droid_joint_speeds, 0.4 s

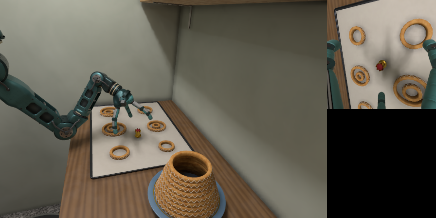R joints 14 28 120 -41 -93 -157, 505 -224 121, 19 -35 -92, -44 81 -40, 148, tips 0 -94 146, 82 48 146, -82 47 146. Torso joints 612. Base. Camera -3 -859 583, 68 60 -43, 68 -73 7

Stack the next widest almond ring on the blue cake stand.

[-0.52, -0.20, 0.00, -0.21, -0.01, 0.26, 0.00, 0.000, 0.000, 0.000, 0.000, 0.000, 0.000, 0.000, 0.000, 0.000, 0.000, 0.000, 0.000, 0.000]
